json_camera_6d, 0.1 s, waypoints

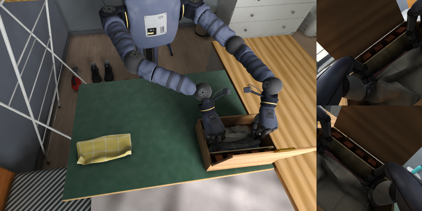R 257 142 790, 18 70 69, 27 64 -72, 0, tips 16 44 122, 24 56 125, 7 55 124, -10 43 56, -22 42 51. L 423 128 800, -15 73 67, 7 -67 74, 0, tips 16 -44 122, 24 -56 125, 6 -53 123, -10 -43 56, -22 -42 51. Base. Camera 799, 0 -58 -82
{"right": {"position": [0.257, 0.142, 0.790], "rotation": [0.945, -0.320, 0.071, 0.271, 0.639, -0.720], "gripper": 0.000, "thumb": [0.016, 0.044, 0.122], "index": [0.024, 0.056, 0.125], "middle": [0.007, 0.055, 0.124], "ring": [-0.010, 0.043, 0.056], "little": [-0.022, 0.042, 0.051]}, "left": {"position": [0.423, 0.128, 0.800], "rotation": [-0.986, -0.157, -0.049, 0.069, -0.666, 0.743], "gripper": 0.000, "thumb": [0.016, -0.044, 0.122], "index": [0.024, -0.056, 0.125], "middle": [0.006, -0.053, 0.123], "ring": [-0.010, -0.043, 0.056], "little": [-0.022, -0.042, 0.051]}, "base": [0.000, 0.000, 0.000]}

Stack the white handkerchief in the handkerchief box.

{"right": {"position": [0.257, 0.152, 0.790], "rotation": [0.945, -0.320, 0.072, 0.270, 0.635, -0.724], "gripper": 0.000, "thumb": [0.017, 0.058, 0.116], "index": [0.022, 0.048, 0.122], "middle": [0.006, 0.049, 0.121], "ring": [-0.010, 0.043, 0.056], "little": [-0.021, 0.042, 0.052]}, "left": {"position": [0.425, 0.139, 0.800], "rotation": [-0.987, -0.156, -0.048, 0.068, -0.661, 0.747], "gripper": 0.000, "thumb": [0.017, -0.055, 0.117], "index": [0.022, -0.048, 0.122], "middle": [0.006, -0.048, 0.120], "ring": [-0.010, -0.043, 0.056], "little": [-0.021, -0.041, 0.052]}, "base": [0.000, 0.000, 0.000]}
